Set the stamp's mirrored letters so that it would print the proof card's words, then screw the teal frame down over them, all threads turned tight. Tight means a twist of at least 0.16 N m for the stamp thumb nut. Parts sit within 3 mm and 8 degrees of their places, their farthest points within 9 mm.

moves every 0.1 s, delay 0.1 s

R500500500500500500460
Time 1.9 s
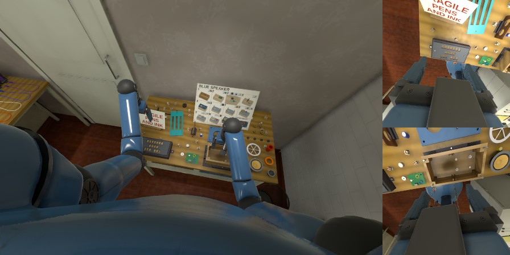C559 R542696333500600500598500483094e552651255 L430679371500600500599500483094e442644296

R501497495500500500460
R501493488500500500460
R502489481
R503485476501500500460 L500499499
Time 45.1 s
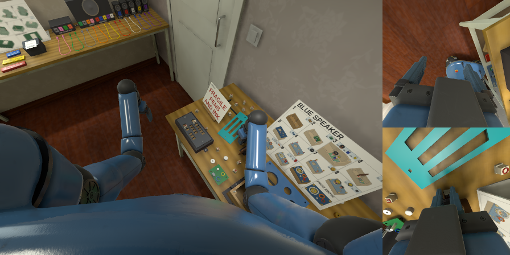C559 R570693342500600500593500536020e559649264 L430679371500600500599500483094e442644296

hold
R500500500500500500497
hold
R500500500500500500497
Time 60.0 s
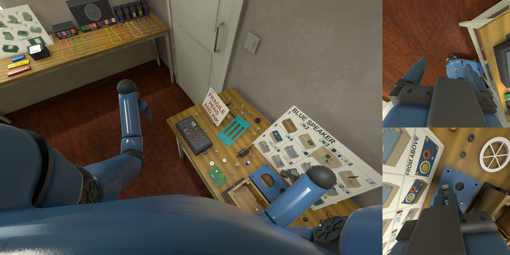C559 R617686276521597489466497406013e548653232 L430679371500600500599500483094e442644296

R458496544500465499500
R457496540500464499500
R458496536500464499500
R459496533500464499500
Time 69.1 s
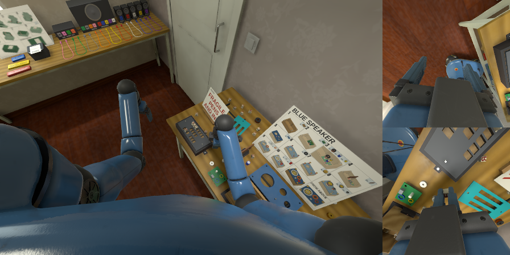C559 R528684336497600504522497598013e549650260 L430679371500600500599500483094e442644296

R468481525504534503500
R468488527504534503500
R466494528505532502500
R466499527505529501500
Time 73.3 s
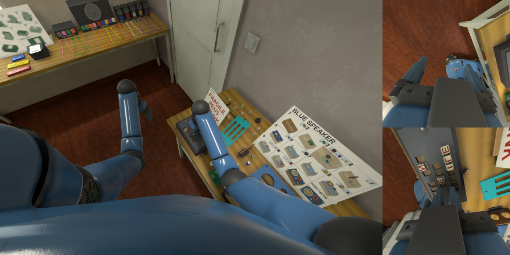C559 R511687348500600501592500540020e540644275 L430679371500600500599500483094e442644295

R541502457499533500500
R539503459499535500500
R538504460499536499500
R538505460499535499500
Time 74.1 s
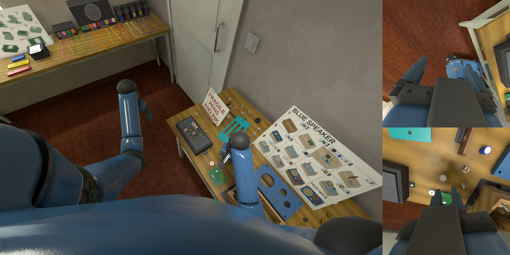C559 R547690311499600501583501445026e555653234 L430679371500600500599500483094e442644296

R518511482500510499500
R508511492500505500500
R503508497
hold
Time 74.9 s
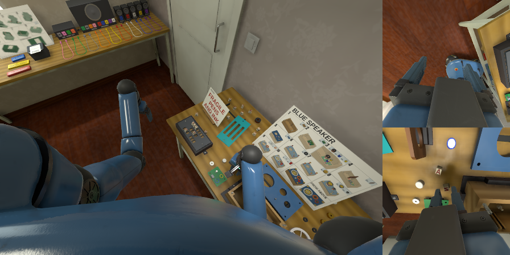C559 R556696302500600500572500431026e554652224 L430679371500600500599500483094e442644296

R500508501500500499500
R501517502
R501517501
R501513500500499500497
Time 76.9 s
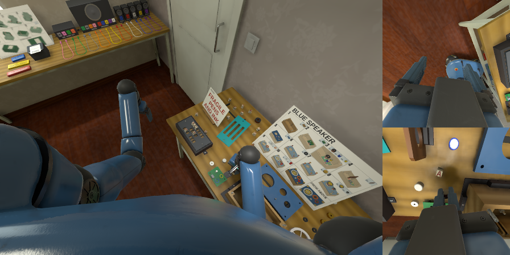C559 R554695304500600500576500434013e555653226 L430679371500600500599500483094e442644296

R472465531505481500500
R464473540508477500500
R459480544507473499500
R458485545504469498500
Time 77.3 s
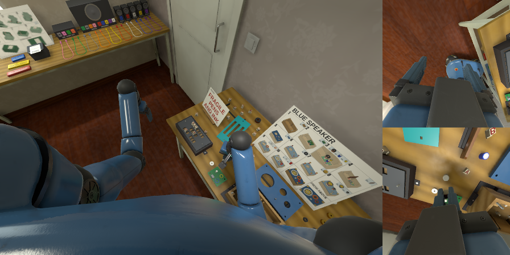C559 R539682320500600509593503464013e554653242 L430679371500600500599500483094e442644296

R458490545500467497500
R458493545498466495500
R458496545496467494500
R459499543493470493500
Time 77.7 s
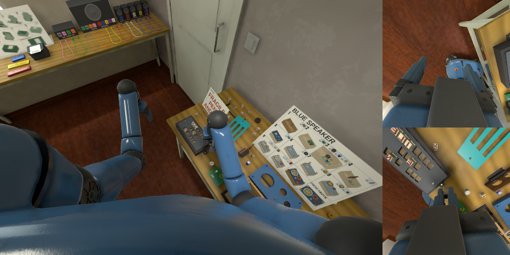C559 R520679340503600507599496515013e544648266 L430679371500600500599500483094e442644296

R463501538490476493500
R468502533488481493500
R473504529491485494500
R477508525496488497500
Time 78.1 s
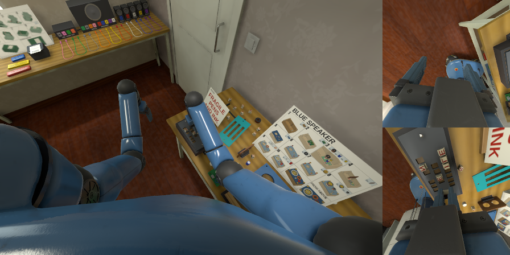C559 R506680355514599493588491546013e531634288 L430679371500600500599500483094e442644296

R484511518499492499500
R492512509500496500500
R498509503
R500505501501500500500
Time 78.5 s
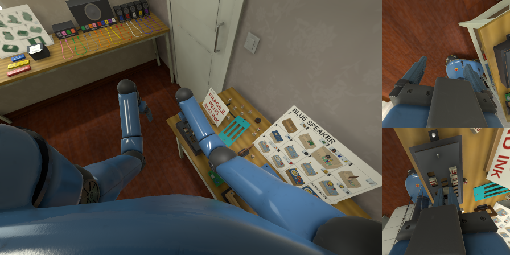C559 R501684361515599493584491553013e527628293 L430679371500600500599500483094e442644296

R501503500
hold
hold
hold
hold
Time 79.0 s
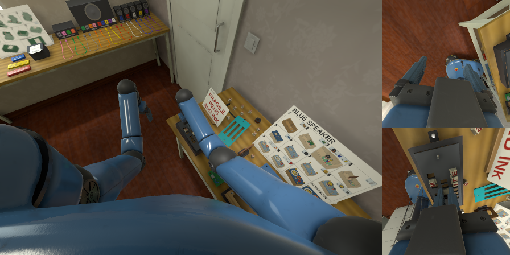C559 R501685361516599494584490553013e527629293 L430679371500600500599500483094e442644296

R500507500500499500500
R500514500
R500513499
R500509500
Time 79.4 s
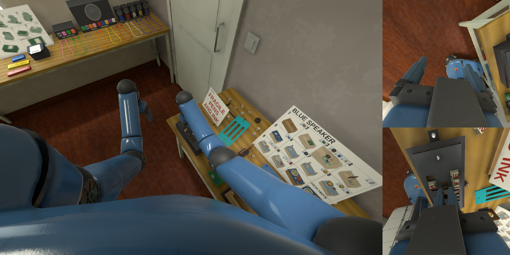C559 R501689361516599494584490554013e527629293 L430679371500600500599500483094e442644296

R500506500
R499503500
R498501500
R498501500500500501500
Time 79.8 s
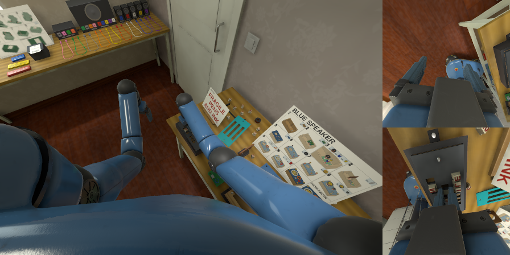C559 R500692361516599494584490554013e527628293 L430679371500600500599500483094e442644296

R500501500502500505500
R501502499504500509500
R502503499504500510500
R502503499504500509500
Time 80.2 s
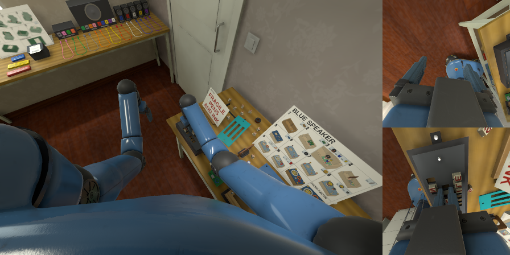C559 R501693361505600498584497553013e531633289 L430679371500600500599500483094e442644296

R501502499502500505500
hold
R500500500500500500500
hold
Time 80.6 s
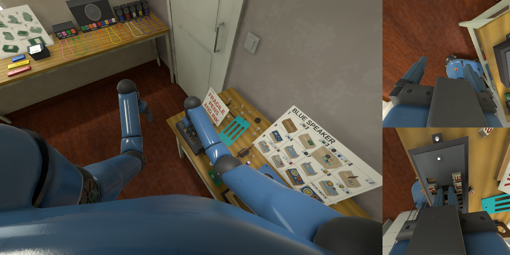C559 R501693361500600500585500553013e533635287 L430679371500600500599500483094e442644296

R500500500500500500507
hold
hold
hold
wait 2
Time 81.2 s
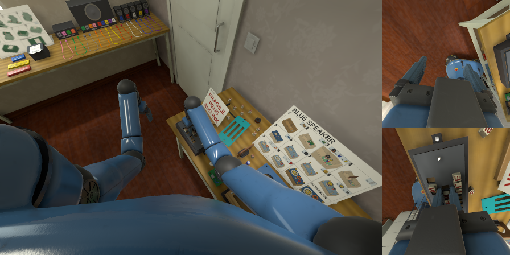C559 R501693361500600500585500553020e533635287 L430679371500600500599500483094e442644296

R501498500
R502491499
R506485496500502500500
R523485486500506500500
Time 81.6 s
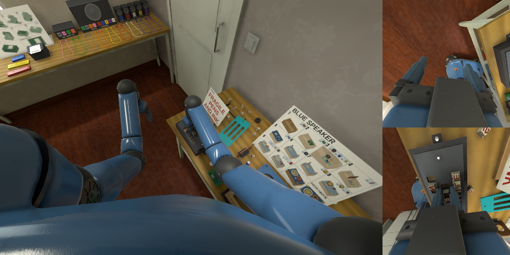C559 R501690360500600500585500553020e533635287 L430679371500600500599500483094e442644296

R541489475500510500506
R551491470500512500500
R554491469500514500500
R555492470501515500500
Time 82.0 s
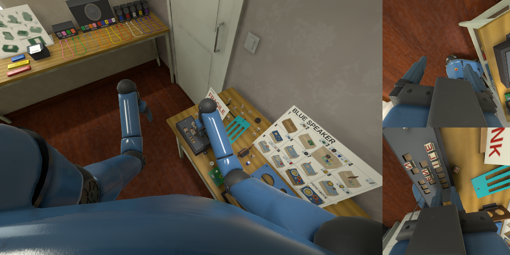C559 R522685348500600501593500537026e544645273 L430679371500600500599500483094e442644296

R556493471502516500500
R556493472503517500500
R557493473505518500500
R557493474506518500500
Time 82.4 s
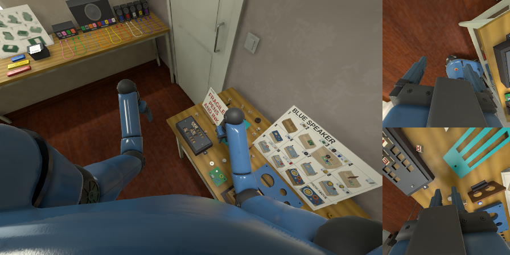C559 R544682337499600505599500515026e552650261 L430679371500600500599500483094e442644296

R557494474505519500500
R558494473504521500500
R557495471504522499500
R555495468503522498500
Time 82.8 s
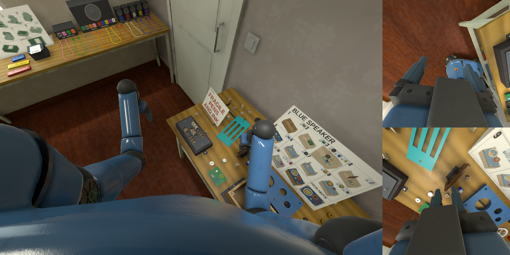C559 R569679326501599513599501485026e556653247 L430679371500600500599500483094e442644296

R554496465502522498500
R553497462502522499500
R551497460501523499500
R548498457500522498500
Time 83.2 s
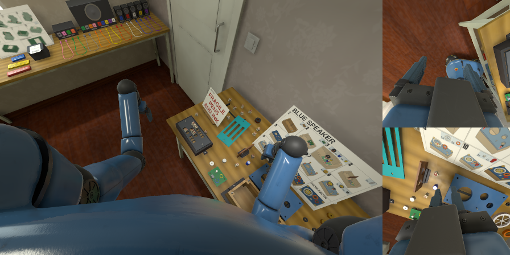C559 R595677308508598515586501450026e554653236 L430679371500600500599500483094e442644296

R546499455500522498500
R545500453500521498500
R544500452499520499500
R543502451498519500500
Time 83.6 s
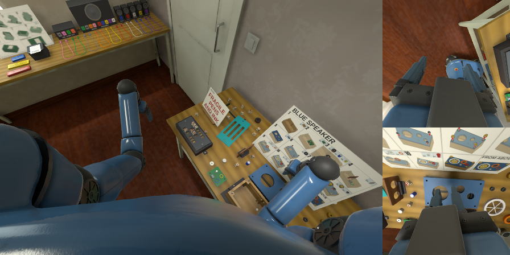C559 R615677287513598513567501425026e551653234 L430679371500600500599500483094e442644296

R544503451498519500500
R546504453497518501500
R547505455497516502500
R549507459497515503500
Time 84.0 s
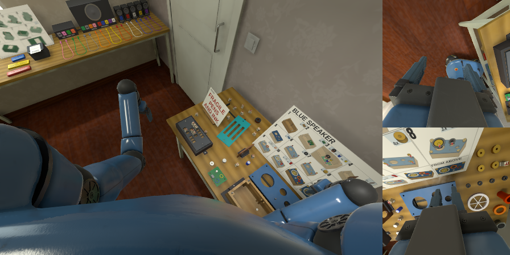C559 R635679267513599506545500411026e558653238 L430679371500600500599500483094e442644296

R551508463497514505500
R552509469497513507500
R553510475497512508500
R556510480498511506500
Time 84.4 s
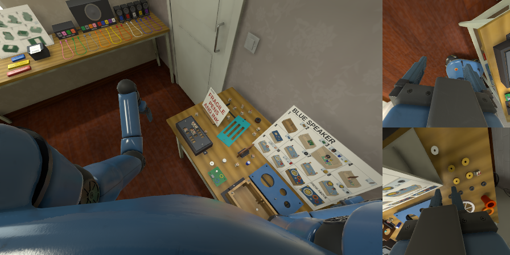C559 R654682254505600501528500404026e574651241 L430679371500600500599500483094e442644296

R560511484499510503500
R561512489500509501500
R559512492500509500500
R552512494500508499500
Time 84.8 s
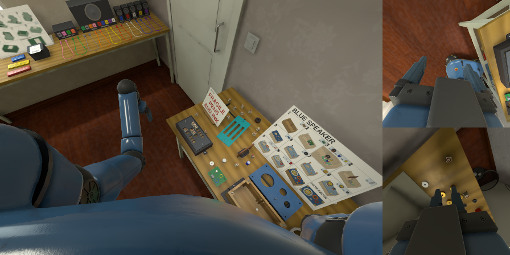C559 R680688248499600500514500401026e598642241 L430679371500600500599500483094e442644296

R541512497500506499500
R524514499500504499500
R509514499
R502509500500501499500
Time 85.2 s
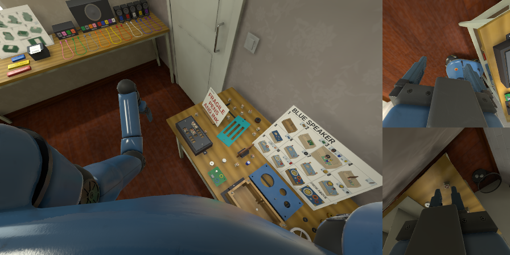C559 R694694247499600500506500400026e614631241 L430679371500600500599500483094e442644296

R501503500
R500501500
hold
hold
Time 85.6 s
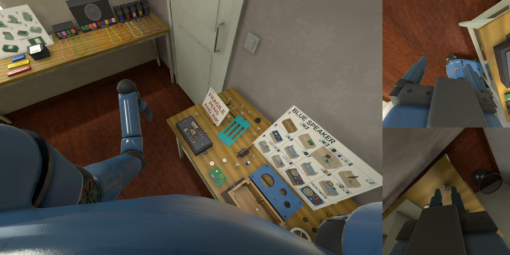C559 R694696247500600500505500400026e615630241 L430679371500600500599500483094e442644296

hold
R501509500499502500500
R501517499499503500500
R500517499
R500514499500500499497
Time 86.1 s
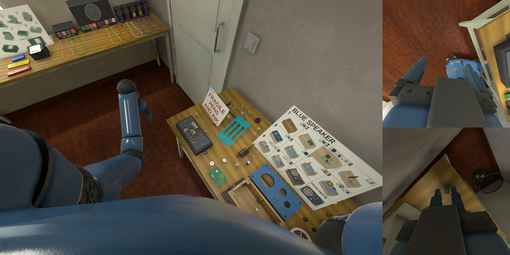C559 R695699247500600499503499400026e616630241 L430679371500600500599500483094e442644296

R501508500
R500503500
R500500500500500500497
hold
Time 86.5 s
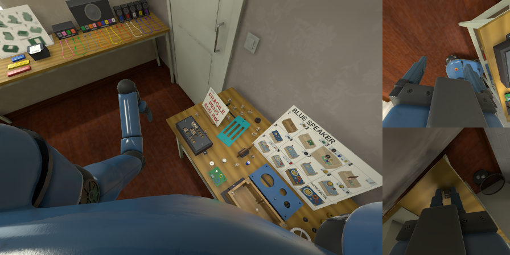C559 R695704247501600499503499400023e616629241 L430679371500600500599500483094e442644296

R500500500500500500497
R500500500
R500499500500500500497
hold
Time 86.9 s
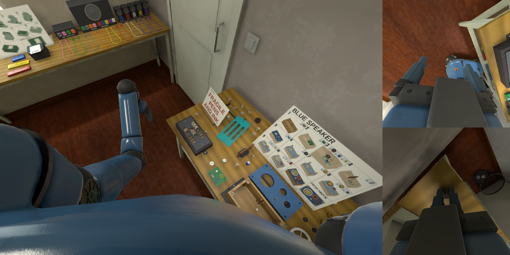C559 R695704247500600499503499400015e616629241 L430679371500600500599500483094e442644296

R500500500500500500497
hold
hold
R500490500
